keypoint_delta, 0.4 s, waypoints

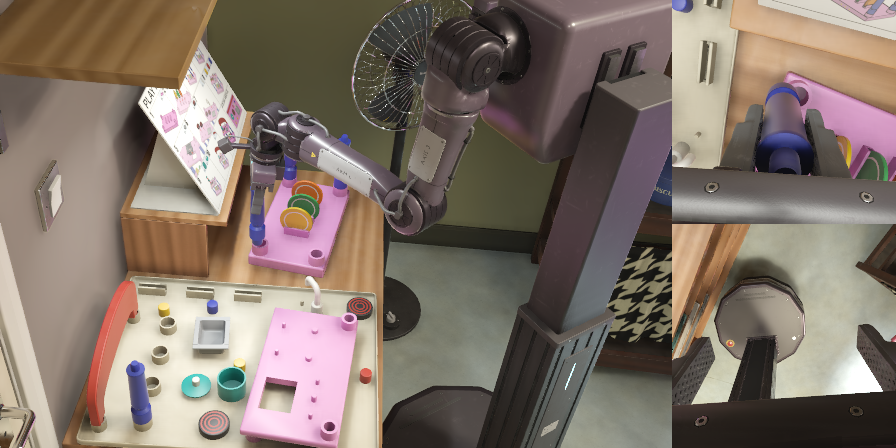R 404 775 1620, 0 100 0, 85 0 53, 110. L -102 1048 1344, -14 99 -2, -9 1 100, 31. Base. Camera 1995, 4 63 77, 100 -7 0

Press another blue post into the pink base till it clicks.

R500500500 L507501520500499492495500514 B500500500
